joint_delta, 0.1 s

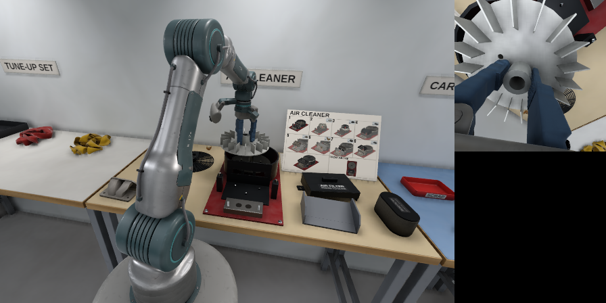R joints 39 23 91 0 67 -42, 458 -350 170, -1 1 -100, -5 100 1, 38. Torso joints 108. Base. Camera -322 -41 536, 85 -27 -45, -29 -96 2

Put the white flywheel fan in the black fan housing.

R522547447498500544463 B500500500
